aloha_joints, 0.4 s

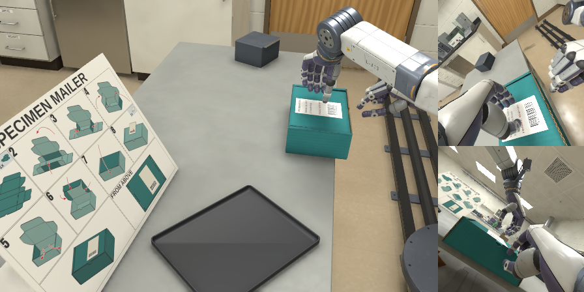R joints 21 14 -72 118 -62 -82 70, 473 21 843, 80 -2 -60, 60 -1 80, 3, tips 15 34 124, 16 60 125, 7 44 74, -10 40 66, -21 39 60. L joints 80 30 -76 83 101 -67 -35, 585 43 893, 0 0 -100, -12 99 0, 33, tips 15 -23 124, 21 -71 125, 4 -71 125, -13 -72 122, -28 -74 109. Torso joints 596. Base. Camera 715 996 1374, 11 -81 -57, -99 -14 0
[1.395, 0.531, -1.323, 1.442, 1.757, -1.164, -0.618, 0.35, 0.015, -0.023, 0.124, 0.021, -0.071, 0.125, 0.004, -0.071, 0.125, -0.013, -0.072, 0.122, -0.028, -0.074, 0.109, 0.363, 0.247, -1.262, 2.068, -1.077, -1.435, 1.221, 0.03, 0.015, 0.034, 0.124, 0.016, 0.060, 0.125, 0.007, 0.044, 0.074, -0.010, 0.040, 0.066, -0.021, 0.039, 0.060, 0.596, 0.000, 0.000, 0.000]

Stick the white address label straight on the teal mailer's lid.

[1.395, 0.531, -1.324, 1.443, 1.756, -1.163, -0.618, 0.35, 0.015, -0.023, 0.124, 0.021, -0.071, 0.125, 0.004, -0.072, 0.125, -0.013, -0.072, 0.122, -0.028, -0.074, 0.109, 0.383, 0.160, -1.258, 1.893, -1.130, -1.404, 1.305, 0.00, 0.015, 0.040, 0.124, 0.016, 0.054, 0.125, 0.007, 0.044, 0.074, -0.010, 0.040, 0.067, -0.021, 0.039, 0.060, 0.596, 0.000, 0.000, 0.000]
